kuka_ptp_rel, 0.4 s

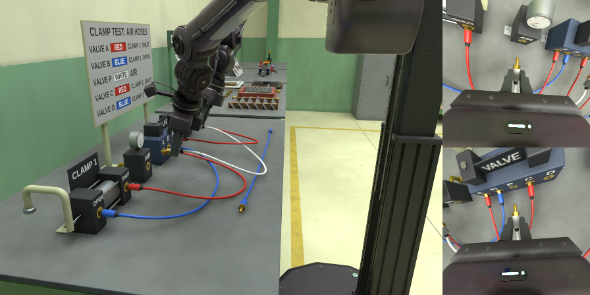R joints 97 16 -127 97 -39 -14 -4, 506 -5 102, 32 20 -93, -9 -97 -24, 14. L joints 86 60 -113 104 -42 -12 -44, 507 234 102, 31 -20 -93, 8 -97 24, 14. Torso joints 811. Base. Camera 241 1004 382, 18 -93 -32, -98 -19 0

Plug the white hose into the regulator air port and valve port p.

R: PTP_REL {A1 -9.83, A2 -0.35, A3 2.00, A4 -10.16, A5 5.13, A6 -1.98, A7 -13.26}
R: GRIP(0.0)
L: PTP_REL {A1 -6.15, A2 -7.19, A3 -1.48, A4 -9.52, A5 9.19, A6 0.87, A7 -6.15}
L: GRIP(0.0)
SET_torso({t1 2.6})
